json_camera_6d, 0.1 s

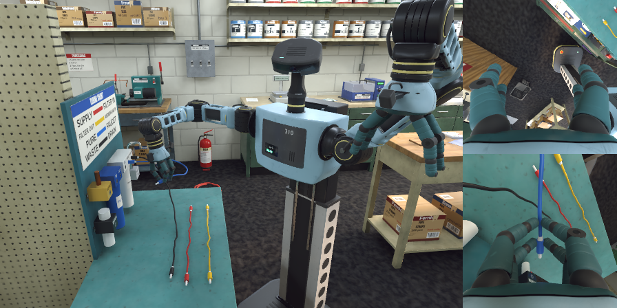R -272 97 1208, 20 93 30, 83 0 -56, 1, tips 19 -8 132, 19 9 132, -19 12 130, -19 -11 131. L 296 2 534, 0 93 36, -65 -27 71, 112, tips 19 66 131, 19 -66 131, -19 -66 131, -19 66 131. Base. Camera 724, 0 -93 -36
{"right": {"position": [-0.272, 0.097, 1.208], "rotation": [0.520, -0.364, 0.773, 0.830, 0.004, -0.557], "gripper": 0.001, "thumb": [0.019, -0.008, 0.132], "index": [0.019, 0.009, 0.132], "middle": [-0.019, 0.012, 0.130], "ring": [-0.019, -0.011, 0.131]}, "left": {"position": [0.296, 0.002, 0.534], "rotation": [-0.759, 0.238, -0.606, -0.651, -0.271, 0.709], "gripper": 0.112, "thumb": [0.019, 0.066, 0.131], "index": [0.019, -0.066, 0.131], "middle": [-0.019, -0.066, 0.131], "ring": [-0.019, 0.066, 0.131]}, "base": [0.000, 0.000, 0.000]}

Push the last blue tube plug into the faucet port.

{"right": {"position": [-0.282, 0.036, 1.257], "rotation": [0.701, -0.312, 0.641, 0.672, -0.011, -0.741], "gripper": 0.000, "thumb": [0.019, 0.025, 0.109], "index": [0.019, -0.035, 0.094], "middle": [-0.019, -0.030, 0.098], "ring": [-0.019, 0.031, 0.098]}, "left": {"position": [0.296, 0.002, 0.534], "rotation": [-0.759, 0.237, -0.606, -0.651, -0.270, 0.710], "gripper": 0.112, "thumb": [0.019, 0.066, 0.131], "index": [0.019, -0.066, 0.131], "middle": [-0.019, -0.066, 0.131], "ring": [-0.019, 0.066, 0.131]}, "base": [0.000, 0.000, 0.000]}
